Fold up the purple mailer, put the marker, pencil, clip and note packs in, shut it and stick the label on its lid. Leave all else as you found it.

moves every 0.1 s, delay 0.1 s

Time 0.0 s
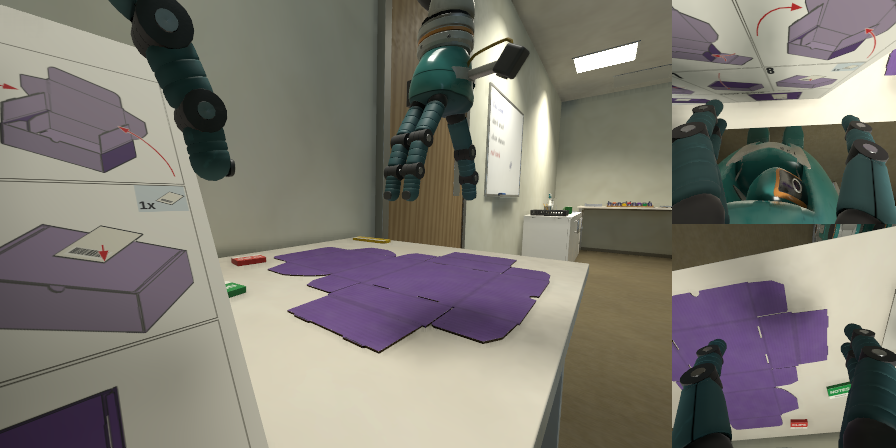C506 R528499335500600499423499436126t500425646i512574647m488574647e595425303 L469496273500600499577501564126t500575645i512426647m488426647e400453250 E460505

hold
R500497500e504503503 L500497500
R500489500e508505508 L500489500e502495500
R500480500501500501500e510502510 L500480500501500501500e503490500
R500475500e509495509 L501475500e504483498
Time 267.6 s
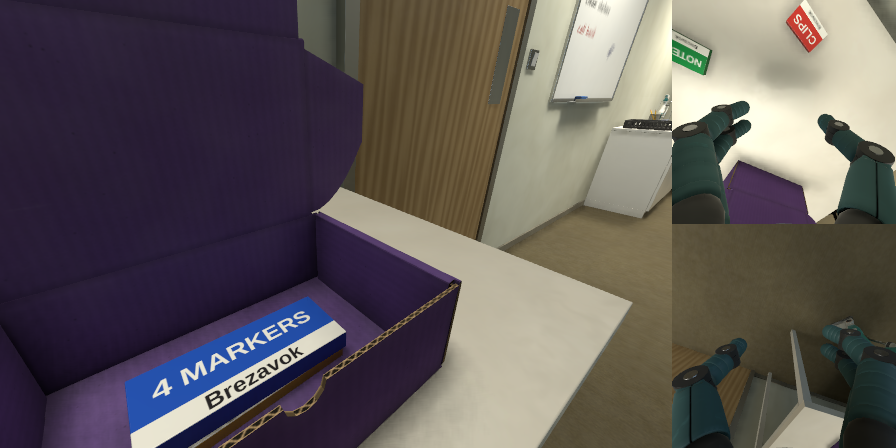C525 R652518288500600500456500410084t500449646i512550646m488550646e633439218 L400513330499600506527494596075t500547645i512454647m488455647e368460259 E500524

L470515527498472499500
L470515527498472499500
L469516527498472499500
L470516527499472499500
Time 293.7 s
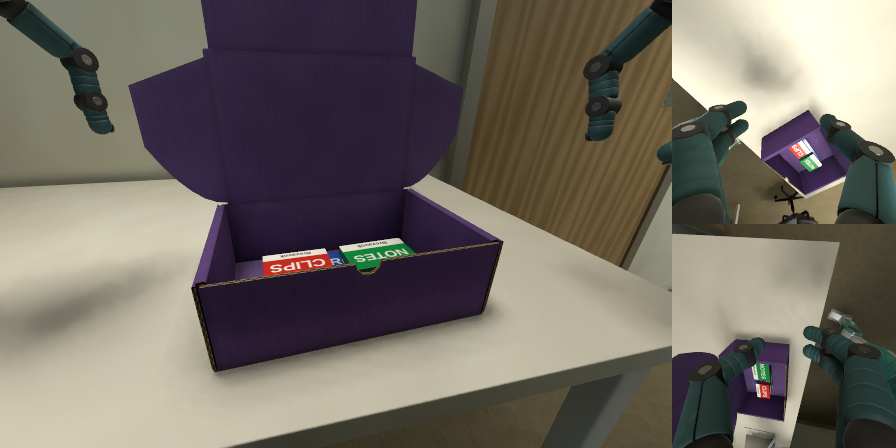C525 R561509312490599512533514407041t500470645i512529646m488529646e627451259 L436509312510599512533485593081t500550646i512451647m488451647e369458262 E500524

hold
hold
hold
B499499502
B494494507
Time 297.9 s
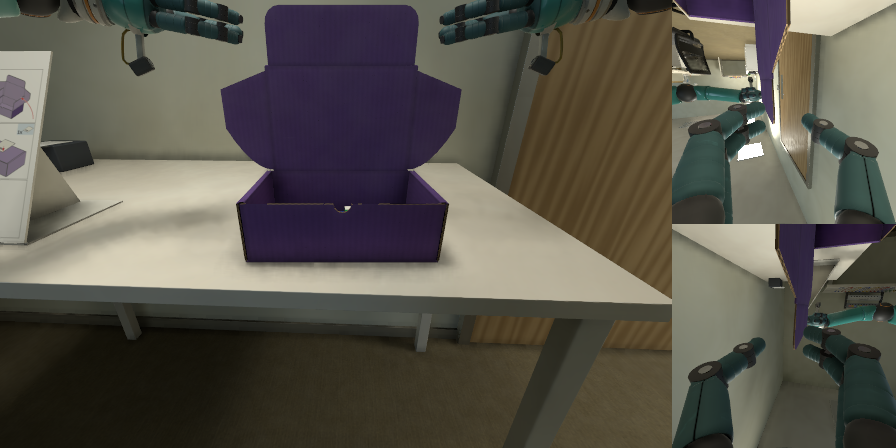C525 R539479372405517527473506404042t500470645i512529646m488529646e608477283 L460480373595517526474493596041t500529645i512471646m488471646e392485285 E500524

hold
hold
R485500499498500501500t500504500i500496500m500496500e498497502 L515499499497499499500t500495500i500505500m500505500
R470500498496500501500 L529500499495499498500
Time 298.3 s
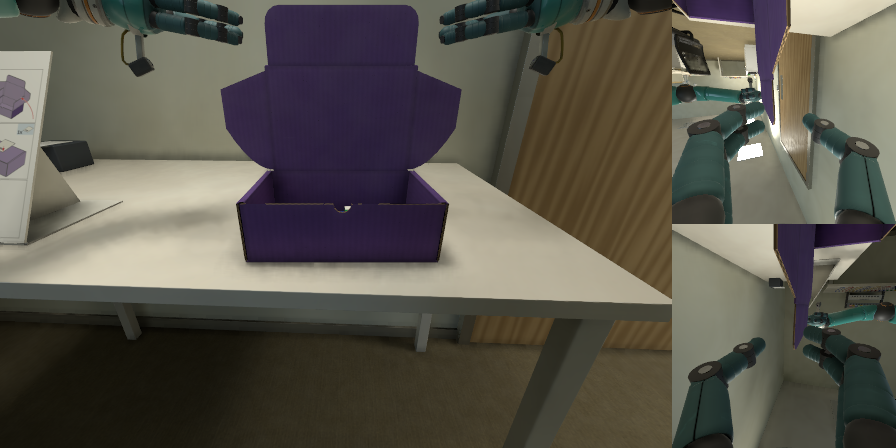C525 R539480372405517527473506404042t500470645i512529646m488529646e609477283 L460480373595517526474493596042t500530645i512471646m488471646e392485285 E500524

R468500499497500501500t500504500i500496500m500496500 L531500499497499499500t500495500i500505500
R474500500t500504500i500496500m500496500 L525500500t500495500i500505500m500505500
R482500500t500504500i500496500m500496500 L518500500t500495500i500505500m500504500
R490500499t500504500i500496500m500496500 L510500500t500495500i500505500m500504500
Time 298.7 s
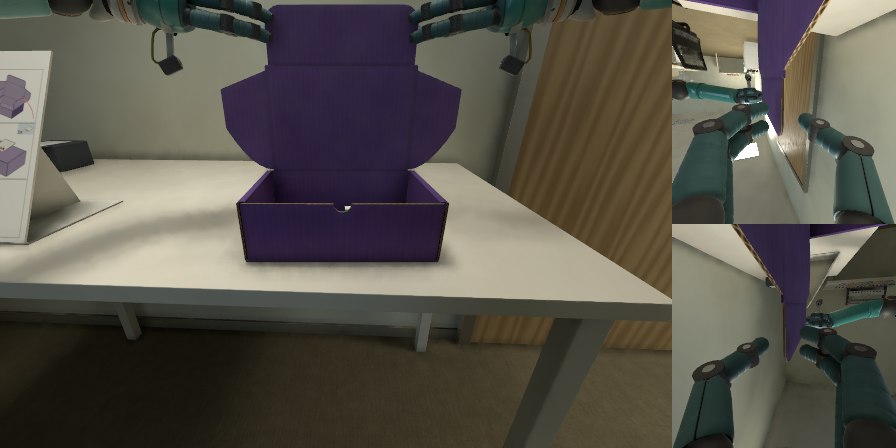C525 R528480372405517527473502404034t500474645i512525646m488525646e606476285 L471480372595517527473498596032t500525645i512475646m488475646e395485287 E500524

Rt500504500i500496500m500496500 Lt500495500i500505500m500504500
Rt500504500i500496500m500496500 L501500500t500495500i500505500m500504500
Rt500504500i500496500m500496500 Lt500495500i500505500m500504500
R500500501t500504500i500496500m500496500 Lt500495500i500505500m500504500
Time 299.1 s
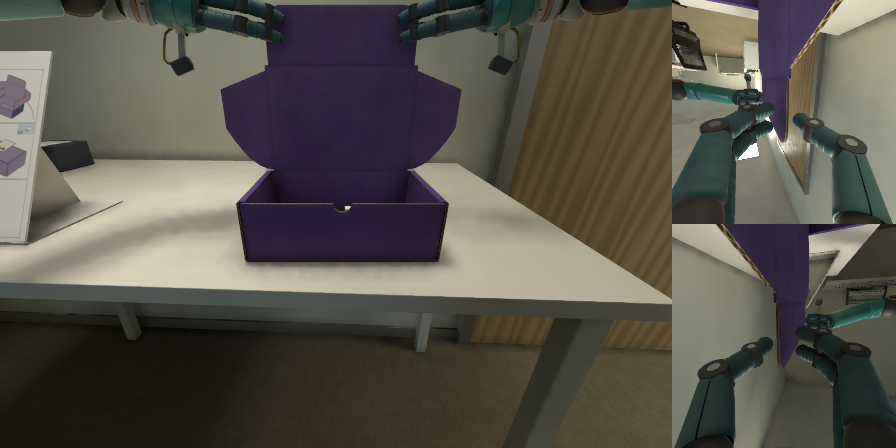C525 R524480372405517527473502404023t500480645i512520646m488520646e605476286 L475480372595517527473498596019t500518645i512482646m488481646e396486287 E500524

Rt500504500i500496500m500496500 Lt500495500i500505500m500504500
R500500500t500504500i500496500m500496500 Lt500495500i500505500m500504500
Rt500504500i500496500m500496500 Lt500495500i500505500m500504500
Rt500504500i500496500m500496500 Lt500495500i500505500m500504500
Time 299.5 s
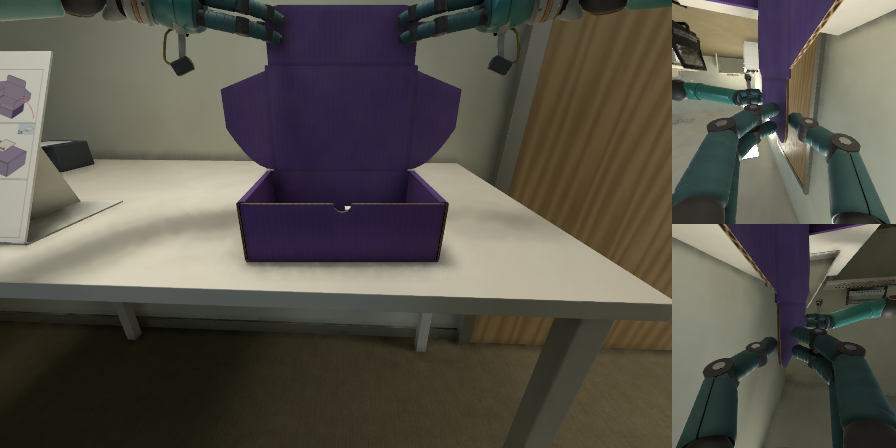C525 R524480372405517527473502404015t500484645i512516646m488516646e605476286 L475480372595517527473498596010t500513645i512487647m488485646e396486287 E500524

Rt500504500i500496500m500496500 Lt500495500i500505500m500504500
Rt500504500i500496500m500496500 Lt500499500i500501500m500505500
Rt500504500i500496500m500496500 Lt500501499i500500499m500505500
Rt500504500i500496500m500496500 Lt500501499i500500499m500502500
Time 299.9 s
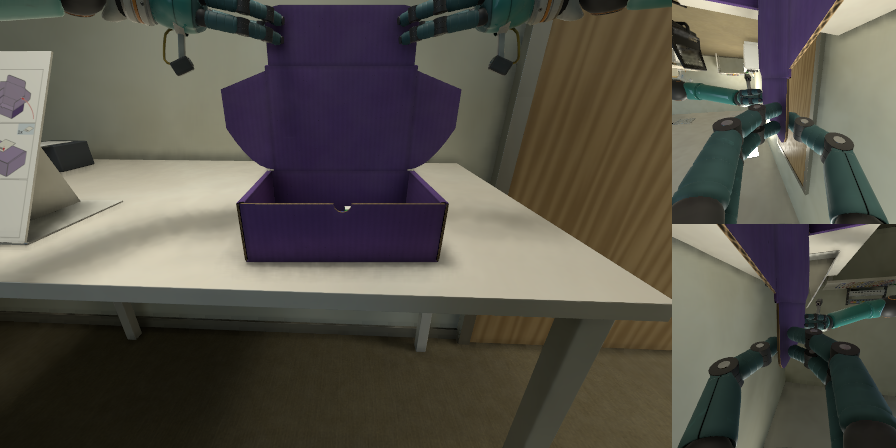C525 R524480372405517527473502404006t500489645i512512646m488512646e605476286 L475480372595517527473498596002t500508646i512490647m488489646e396486287 E500524

Rt500499500i500496500m500496500 Lt500490496i500508497m500504498
Ri500495500m500501500 Lt500482492i500514495m500510495
R500500499502499499500t500508497i500495498m500495498 L500500499502500501500t500477488i500518492m500514493
R500501494513497496500t500517492i500491495m500490495 L500501493513503504500m500514493
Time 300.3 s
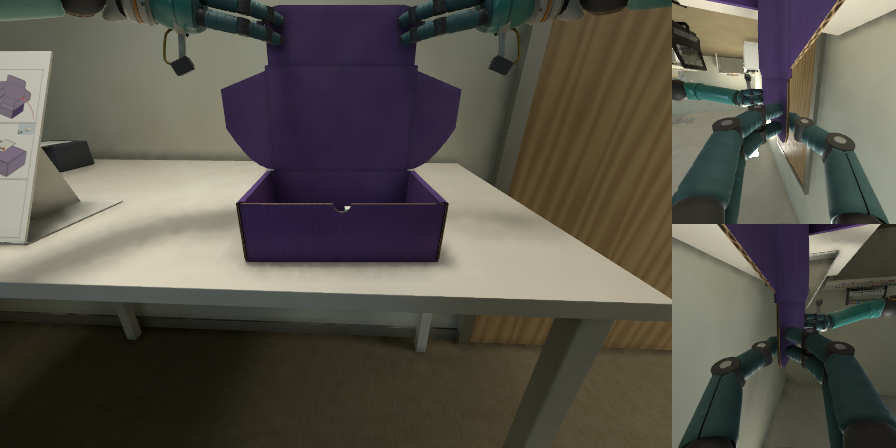C525 R524480372405517527473502404002t500489646i512509647m488509647e605476286 L475480372595517527473498596000t500508645i512491646m488491646e396486287 E500524

R500501488526495493500t500523488i500487493m500485493 L499501488525505507500m500514493
R500503485531495491500t500520489i500485492 L499503486531505509500t500480489
R500505486531495491500i500484492 L499505486532505509500m500513494
R500507487531494491500 L499507487531505509500
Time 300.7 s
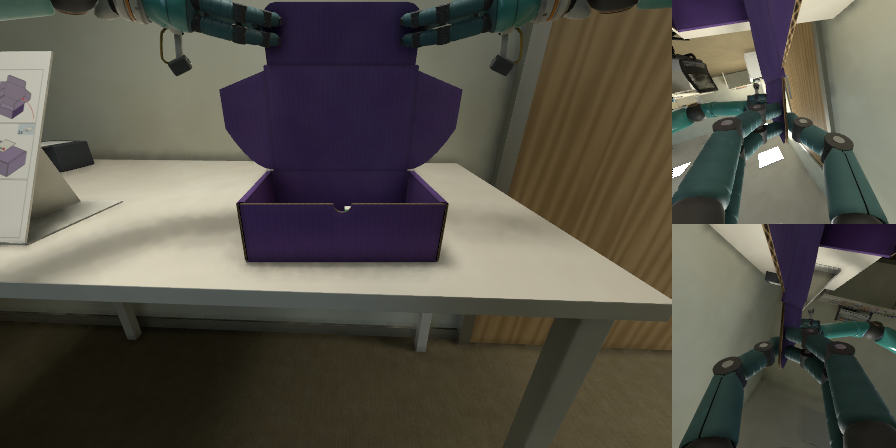C525 R524480367405517527480534408000t500492645i512509646m488506645e608479283 L475480368595517527480466592000t500507645i512491647m488492645e393488285 E500524

R500509488531494490500m500488495 L499510489531505509500i500520490m500511495
R500512489530494490500 L499512490531506509500
R500513490530494491500 L499514491530505509500
R500515491530494491500 L499515492530505509500
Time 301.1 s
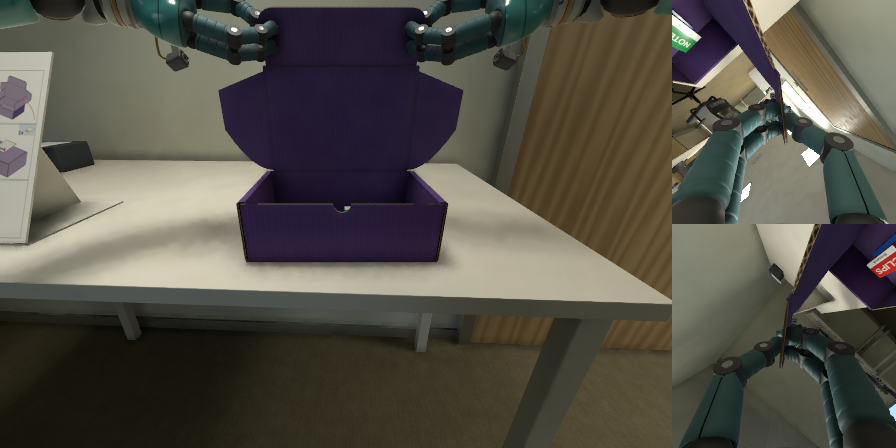C525 R524482362405517527495574433000t500492645i512509647m488506645e611484280 L475483362595517526494426567000t500506645i512490647m488493645e391494281 E500524

R500515493530495491500 L499515494530505510500
R500515494530495491500 L499515496530505510500
R500515496530494491500 L499516497531505509500
R500516497530494490500 L499516498531505509500
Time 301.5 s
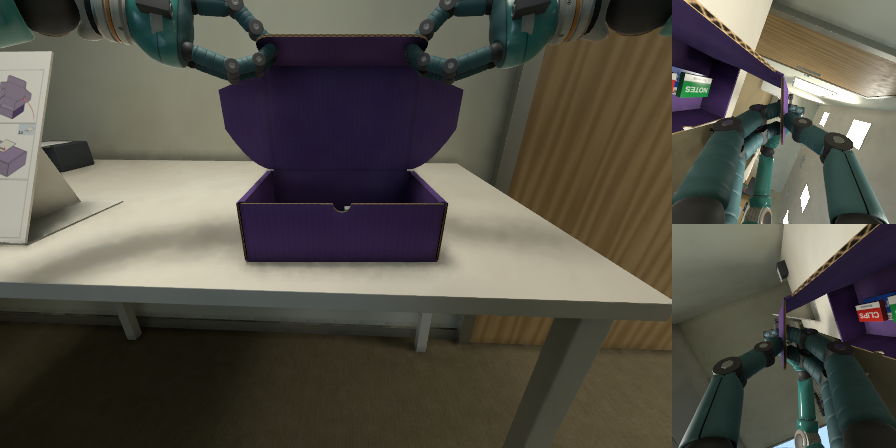C525 R524488358405517527509596474000t500493645i512508646m488506646e612491276 L475488358595517526510404527000t500506645i512491647m488492646e391500278 E500524

R500515499530494490500 L499516499531505510500
R500515500531494491500 L499515501531505510500
R500514502531494491500m500486493 L499514503531505509500
R500511502525495492500 L499512503525504507500t500482490i500519490m500514493
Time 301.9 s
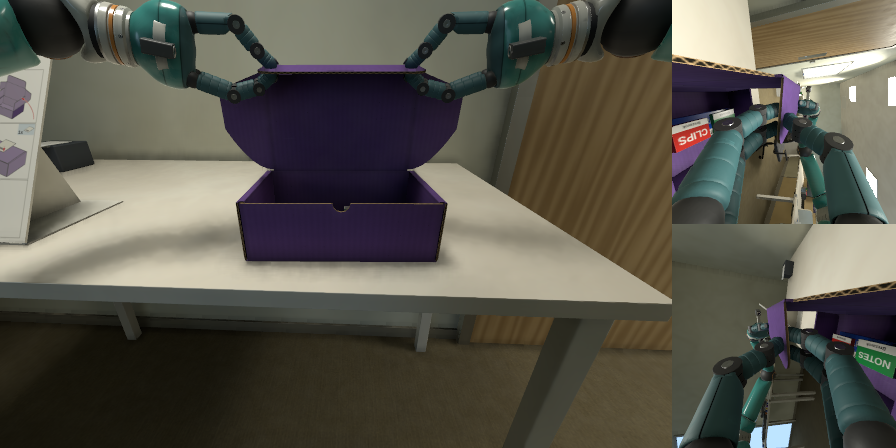C525 R524493357405517526522596515000t500493644i512508646m488507646e610498275 L475493357595517527522404485000t500506644i512491647m488492646e393506276 E500524

R500509503519497494500 L499509503519503506500
R500507503517497495500 L499507503517503506500
R500506503515497496500 L499506503515503505500
R500504502509498497500t500517491m500485492 L499505503509502503500
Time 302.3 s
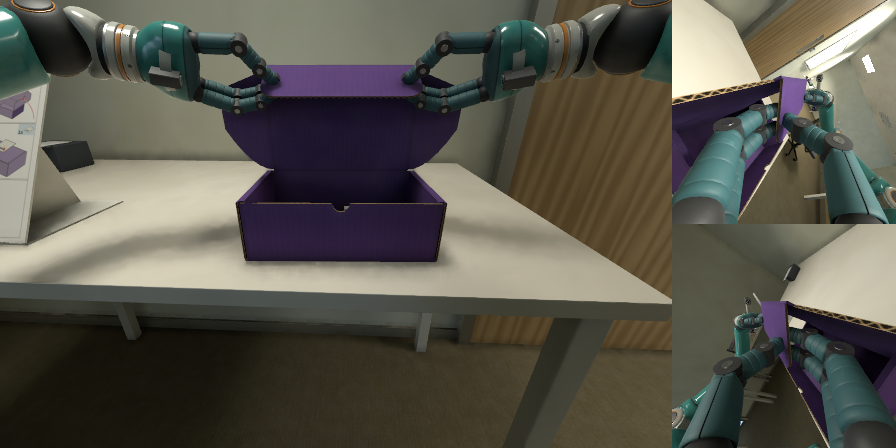C525 R524497358405517527529580552000t500493644i512508646m488507647e607502275 L475498359595517527529420448000t500505644i512491647m488491646e395510276 E500524

hold
R500501500
hold
R500500500498500500500 L499500500498500500500t500483491i500519490
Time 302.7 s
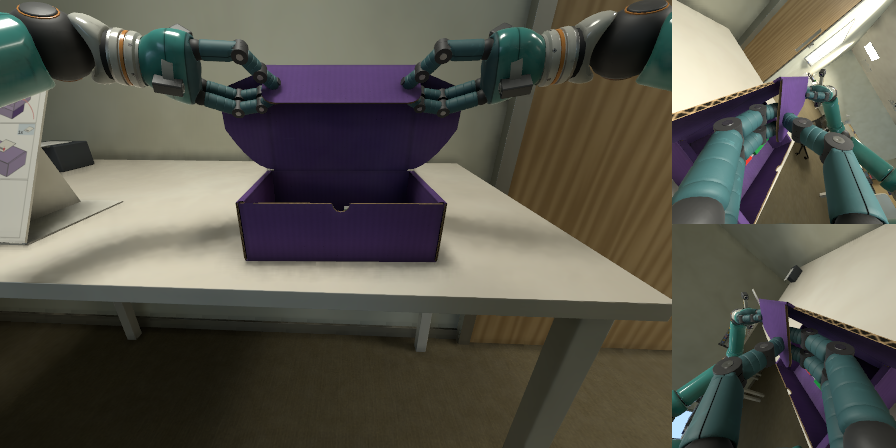C525 R524498359405517527530575559000t500493644i512507646m488508647e607504275 L475498359595517527530425441000t500506644i512492646m488491646e396510276 E500524

R500498499492501502500 L499498500492498498500
R500496498486502503500 L499496499486497496500
R500495497483503504500m500484491 L499495498483497496500
R500494498482503505500e507489499 L499494498481497496500
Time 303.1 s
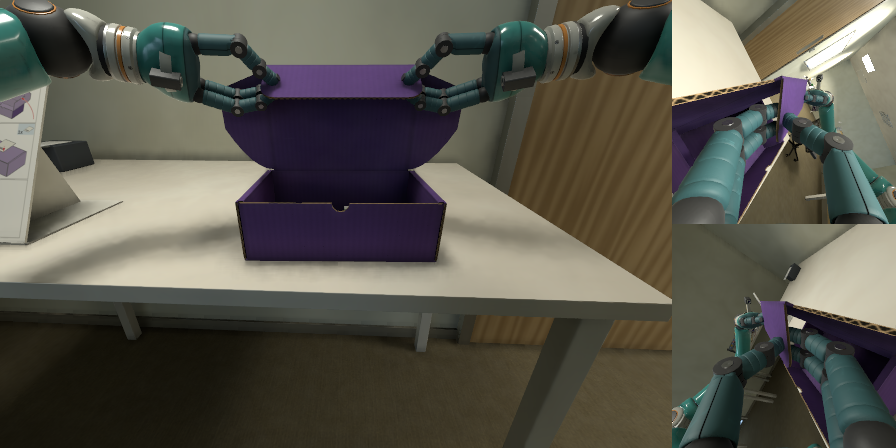C525 R524497358405517527528584547000t500493644i512507646m488508647e607502275 L475497359595517527528417453000t500506644i512492647m488491646e395510276 E500524

R500493498482503505500 L499494498481497495500
R500493499483503504500 L499494499482497495500
R501494500483503505500 L499494500482497495500
R501493500483503505500 L499493500482497495500
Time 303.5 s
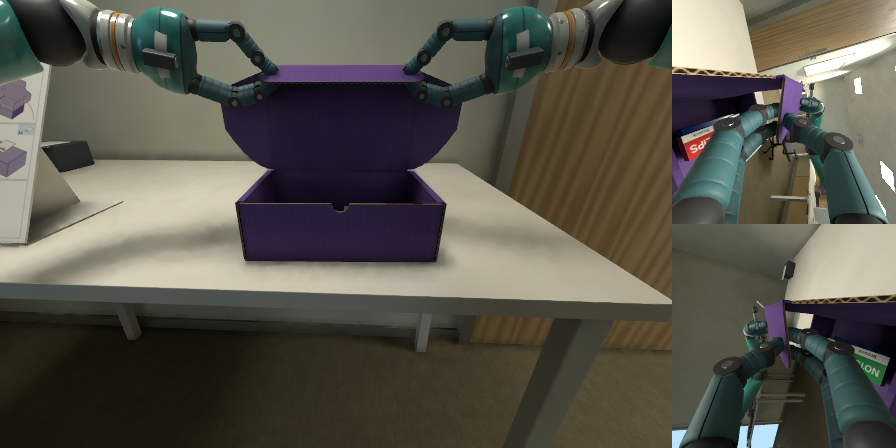C525 R524494357405517527523595521000t500493644i512507646m488508646e610498275 L475494358595517527524405478000t500506644i512492647m488491646e393507276 E500524

R501493500483504504500 L499493500482496495500
R501493501483504505500 L500493501483496495500
R501493501483503505500 L500493501483497495500
R501493502485503504500 L499494501484497495500
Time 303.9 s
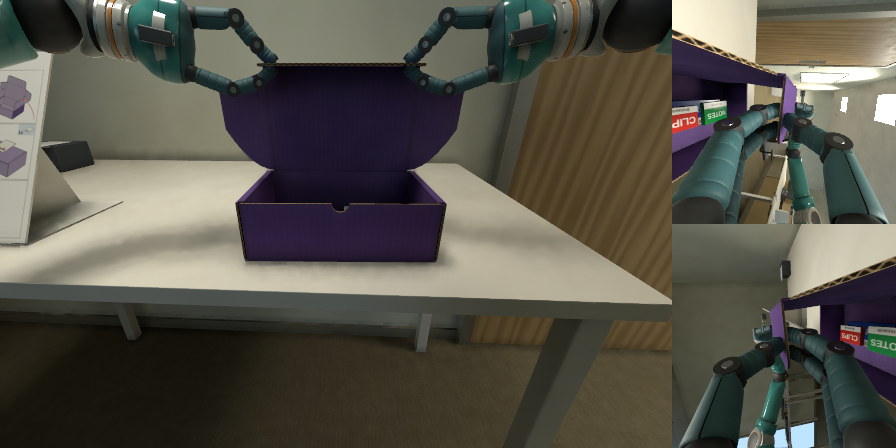C525 R524491357405517527517598498000t500493644i512507646m488508646e611495275 L475492358595517527518402501000t500506644i512492647m488491646e392504277 E500524

R501496501491502503500 L499496501490498497500
R501499500497501501500
hold
hold
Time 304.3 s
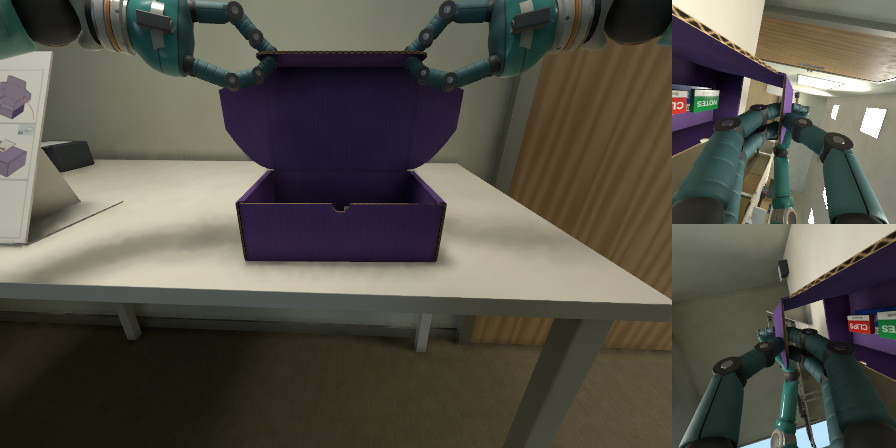C525 R524489357405517526513598483000t500493644i512507646m488507646e612492276 L475490358595517526513402517000t500506645i512492647m488491646e391502277 E500524

R501497502493502502500t500509496i500492496m500492496 L500497502492498498500t500491496i500510495m500507497
R501494504485503504500t500501500i500499500m500499500 L499494504485497496500t500501500i500501500m500501500
R504493505484503505500t500498500i500502500m500501500 L496493505484496495500t500502500i500498500m500499500
R510494505486503504500t500497500i500503500m500503500 L491495505485497496500t500502500i500497500m500497500
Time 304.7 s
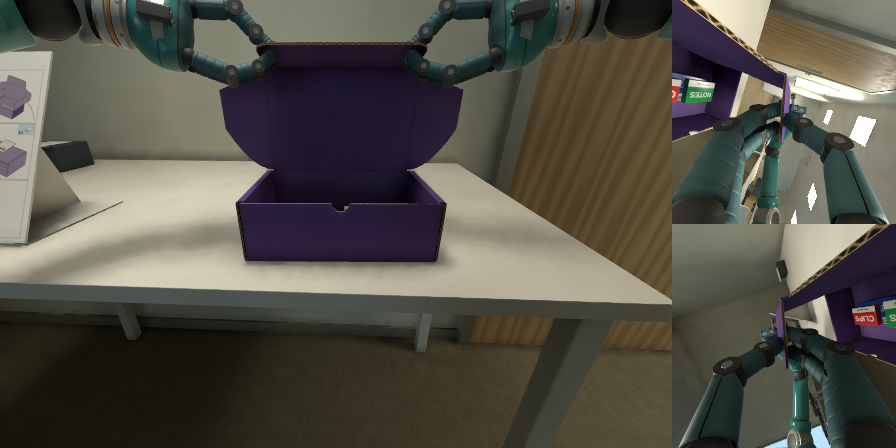C525 R524488359405517526509595469000t500492645i512508647m488508646e612491277 L474488359595517526509405531000t500508645i512491647m488491646e391500278 E500524

R520495504488503503500t500497499i500504499m500504499 L481495503488498497500t500502499i500496499m500496499
R529496503490502503500t500492500i500508500m500508500 L471495502490498497500t500509500i500492500m500492500
R540496505487502504500t500484500i500515500m500516500 L459496505488497496500t500518500i500485500m500484501
R546495508483504505500t500481501i500518501m500518501 L453495509483497496500t500520500i500482500m500482501
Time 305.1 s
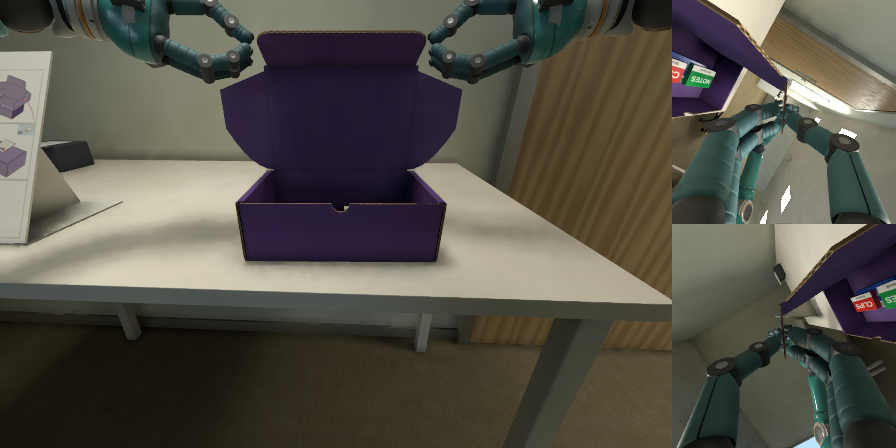C525 R534486360405517527503588452011t500486645i512514646m488514646e614488276 L464486361595517527502412548011t500514645i512485647m488485646e388497277 E500524

R538499510477507503500 L462500510476494496500t500515500m500487500
R525506510472509502500 L476506510471491498500
R519509510469510502500 L482510510469490499500i500497500
R518509511469511501500 L483509511469489499500m500499500
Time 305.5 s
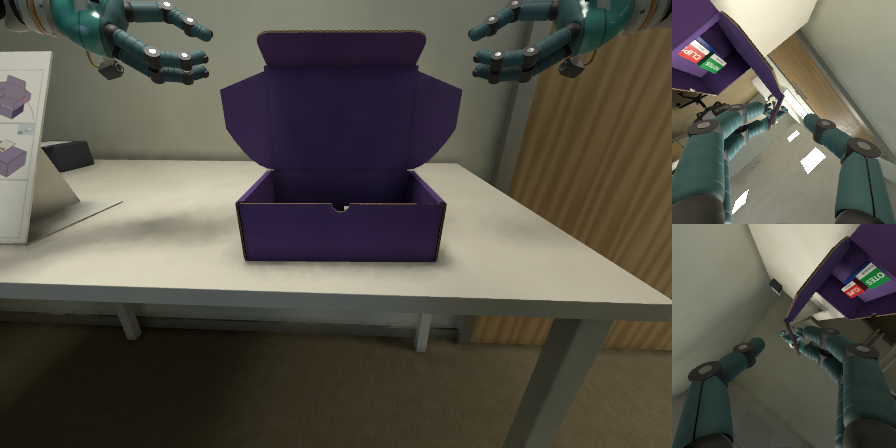C525 R548486364407522529493568427042t500470645i512529647m488529647e617482274 L450487365593522529493432573043t500531645i512470646m488471646e384491276 E500524

R518509511469511501500 L483509511469489499500
R517509510469511501500 L483508510469489499500
R517509510468511501500 L482509510469489499500
R515511510470510500500 L485512510470490500500
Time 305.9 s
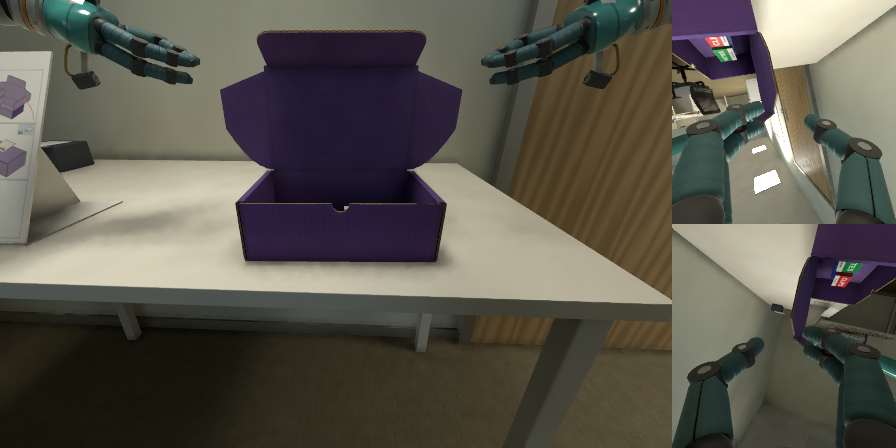C525 R556490369411535530479527406044t500469646i512530647m488530647e615476277 L443491369589535530478473594045t500532645i512470646m488470646e384483278 E500524

R501526506479507491500 L500526506479494508500
R488538502489503484500 L513537502489498516500
R489527500496501488500 L511527500496499513500
L504509500
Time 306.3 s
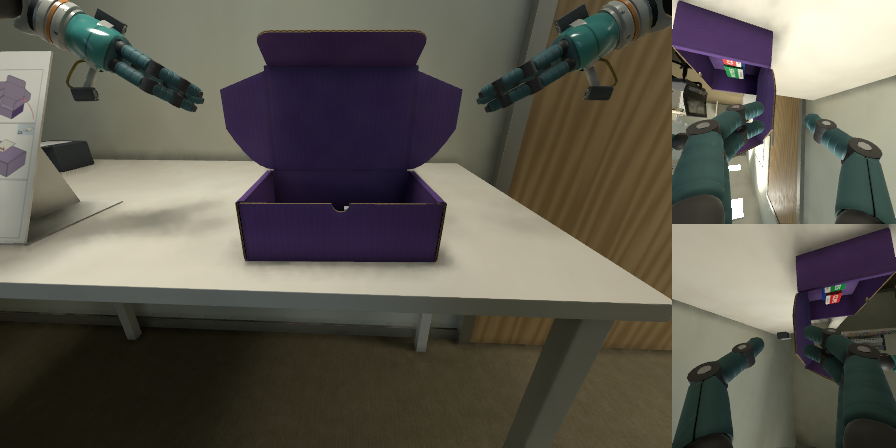C525 R557503371421556525470499405044t500469646i512530647m488530647e610472282 L442503372579556525470501595045t500532645i512470646m488470646e388479283 E500524

hold
hold
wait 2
R487500498t500505500i500495500m500495500 L513500499500501500500t500496500i500505500m500504500
R475500497 L525500499
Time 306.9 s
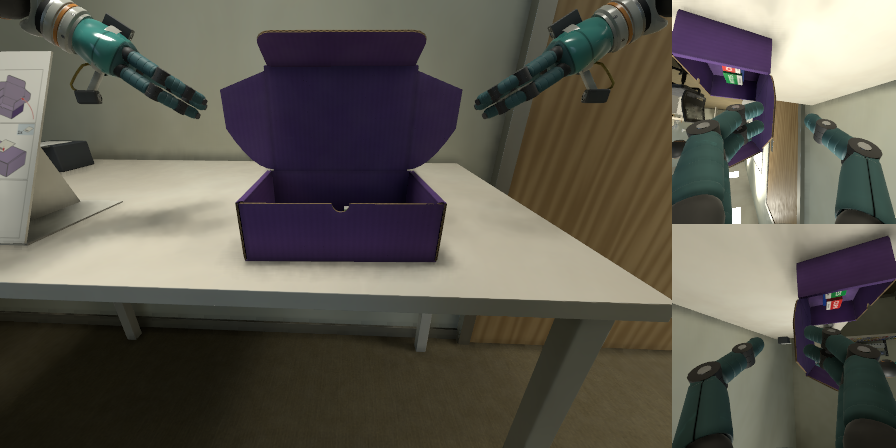C525 R557504371422557525469500405044t500469646i512530647m488530647e610472282 L442504372578557526469500595045t500532645i512470646m488470646e388479283 E500524

R473501497t500505500i500495500m500495500 L527500500500501500500t500495500i500505500m500504500
R477500499t500505500i500495500m500495500 L523499500t500496500i500505500m500504500
R484500500t500505500i500495500m500495500 L516499500t500496500i500505500m500504500
R491500500t500505500i500495500m500495500 L509500500t500496500i500505500m500504500
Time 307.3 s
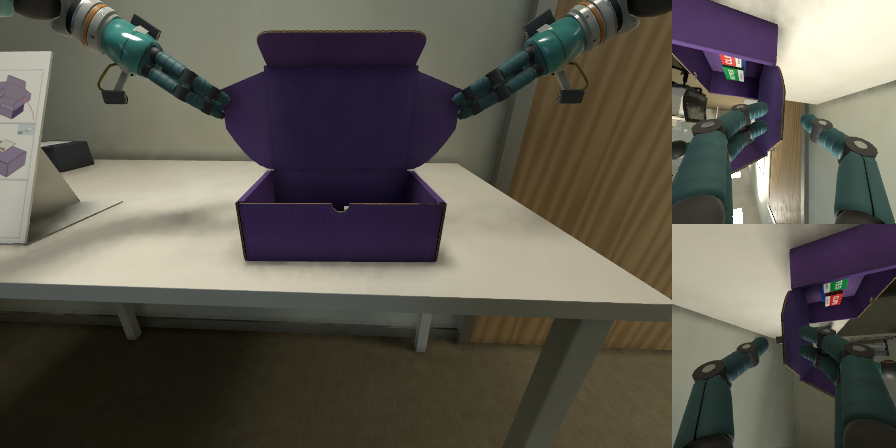C525 R546504370422557525469500405033t500475646i512524647m488524647e610472283 L453504372578557524470500595035t500527645i512475646m488474646e391479285 E500524

R496500500t500505500i500495500m500495500 L504501500t500496500i500505500m500504500
Rt500505500i500495500m500495500 Lt500496500i500505500m500504500
R500500500t500505500i500495500m500495500 L500500500t500496500i500505500m500504500
Rt500505500i500494500m500495500 Lt500496500i500505500m500504500
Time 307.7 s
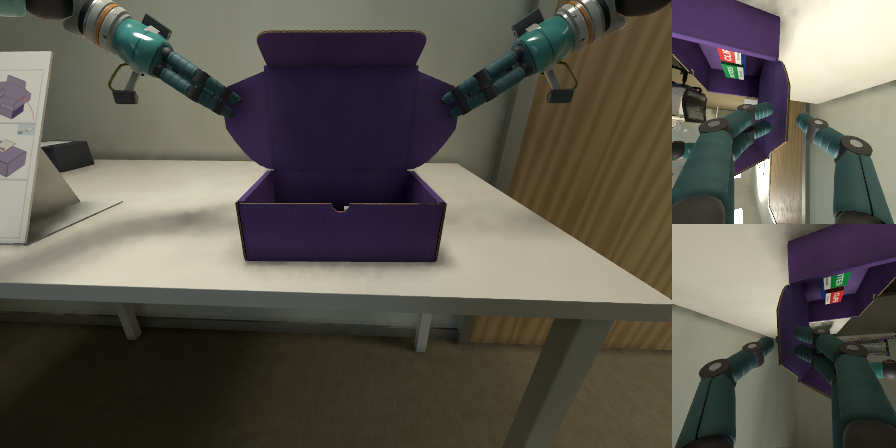C525 R544504370422557525469500405021t500481646i512519647m488519647e609472283 L455504372578557524470500595025t500522645i512481646m488479646e391479285 E500524

Rt500505500i500494500m500495500 Lt500496500i500505500m500504500
Rt500505500i500494500m500495500 Lt500496500i500505500m500504500
Rt500505500i500494500m500495500 Lt500496500i500505500m500504500
Rt500505500i500494500m500495500 Lt500496500i500505500m500504500
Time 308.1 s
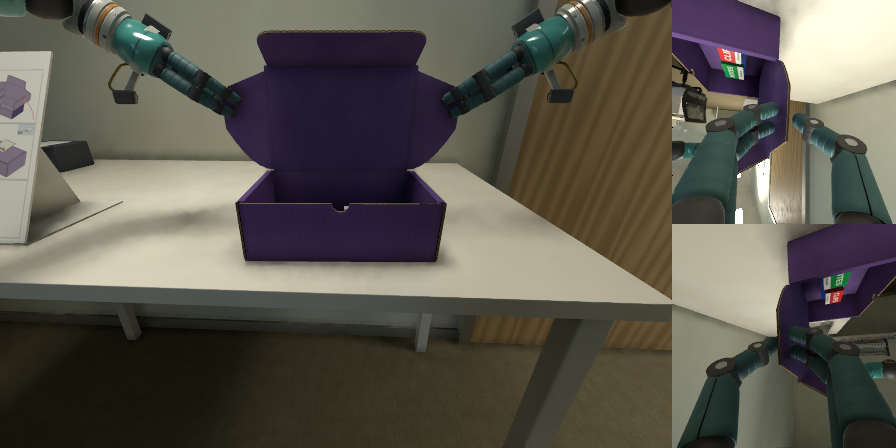C525 R544504370422557525469500405009t500487645i512512647m488513647e609472283 L455504372578557524470500595015t500517645i512487647m488483646e391479285 E500524

Rt500505500i500494500m500495500 Lt500496500i500505500m500504500
Rt500502499i500498499m500498499 Lt500496500i500505500m500504500
Rt500507496i500495497m500493497 Lt500496500i500505500m500504500
Rt500513493i500492495m500489495 Lt500496500m500504500
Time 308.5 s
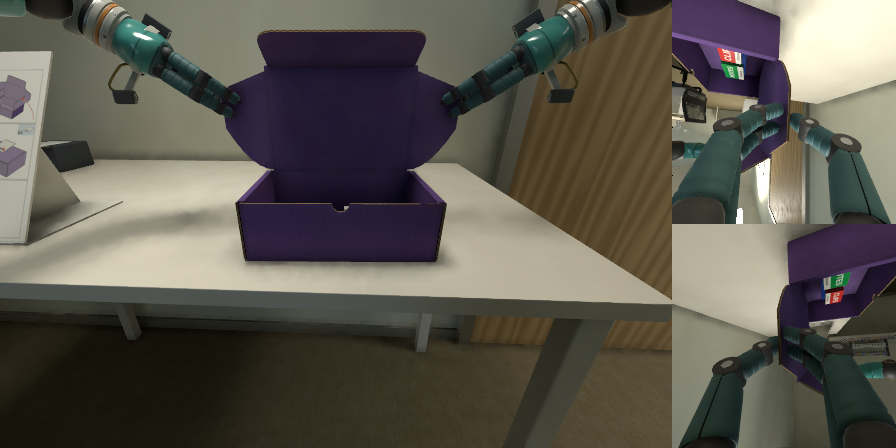C525 R544504370422557525469500405001t500490646i512507647m488510647e609472283 L455504372578557524470500595007t500513645i512491647m488487646e391479285 E500524

Rt500514492i500491495m500488494 Lt500496500m500504500
R500500500i500491496m500488495 Lt500501500i500501499m500502500
Rt500513494 Lt500495497i500506497m500503498
R500500499500502500500e503495498 L500500499500499500500t500489495i500510496m500507497
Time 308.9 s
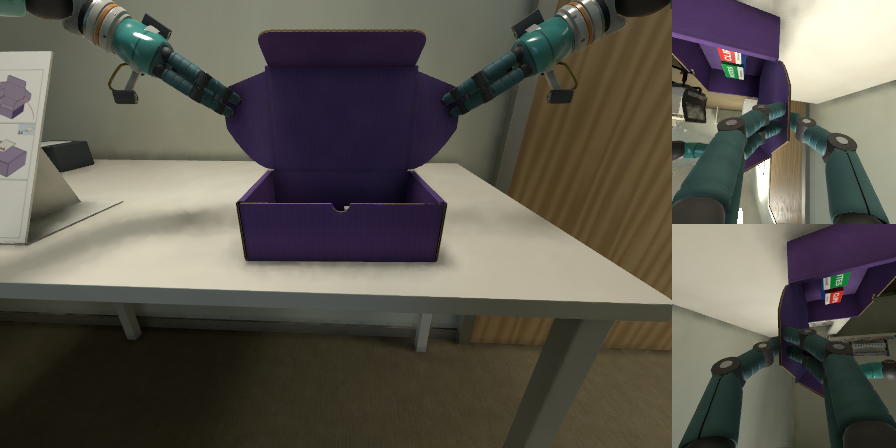C525 R543504370422557525469500405000t500492644i512506645m488509646e609472283 L455504372578557524470500595002t500511646i512494647m488490647e391479285 E500524

R499500493500506500500 L501500494500495500500t500484493i500512495m500510496
R497500487500509500500 L502500488500491500500m500509496
R496500483500511500500 L503500484500489500500m500510496
R495500483500512500500 L505500484500488500500
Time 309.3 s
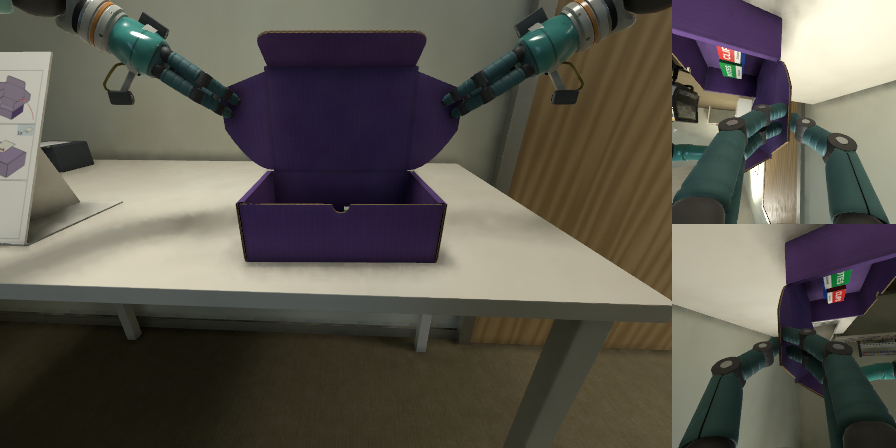C525 R543504368424557531462500408000t500491645i512505645m488509646e614470279 L456505369576557530463500593000t500509645i512496646m488491646e386479281 E500524

R492500485500514500500 L508500485500486500500
R488500486500517500500 L512500485500483500500m500509496e483480485
R485500486500517500500e504469491 L515500485500483499500e488476489
R484500488500515501500 L516500488500486499500
